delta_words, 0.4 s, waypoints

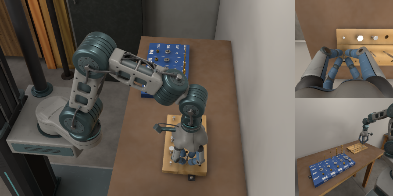R 112 914 633, 0 100 0, 78 0 63, 17, tips 0 -18 157, 18 0 157, 0 18 157, -18 0 157. Base. Camera 980, -1 71 70, 100 2 0

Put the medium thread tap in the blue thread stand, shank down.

R right 0 tipaway 0 close 6t500505500i495500500m500496500r504500500
